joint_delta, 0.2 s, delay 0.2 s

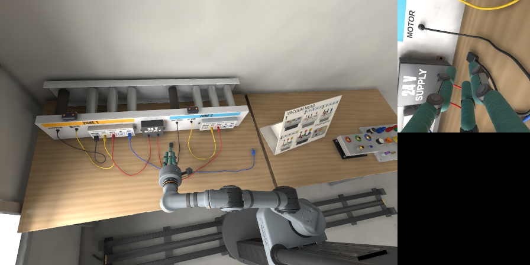R joints -52 -31 68 43 -91 95 -70, 470 607 63, 87 -8 -49, -33 -83 -44, 25. Torso joints 655. Base. Camera 119 667 1004, 43 -21 -88, -15 -98 16

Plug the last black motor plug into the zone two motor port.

R524506521495506458518510
